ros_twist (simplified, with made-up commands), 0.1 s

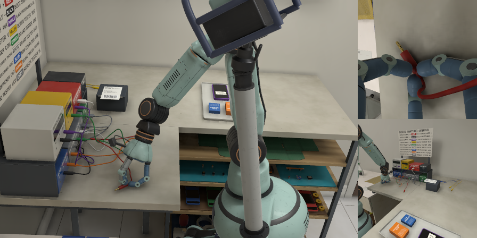R 296 220 854, 14 52 -84, -21 -81 -54, 9, tips 0 -16 132, 10 2 133, -11 2 133. Base. Camera -117 1117 1683, 24 -83 -51, -95 -31 6

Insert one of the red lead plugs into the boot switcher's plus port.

twist: {linear: {x: 0.000, y: 0.000, z: 0.000}, angular: {x: 0.00, y: 0.00, z: 0.00}}
gripper: {position: 0.000}
thumb: {thumb_x: 0.000, thumb_y: 0.038, thumb_z: -0.020}
index: {index_x: -0.033, index_y: -0.018, index_z: -0.031}
middle: {middle_x: 0.045, middle_y: -0.023, middle_z: -0.028}
cmd_vel: {linear: {x: 0.000, y: 0.000}, angular: {z: 0.00}}
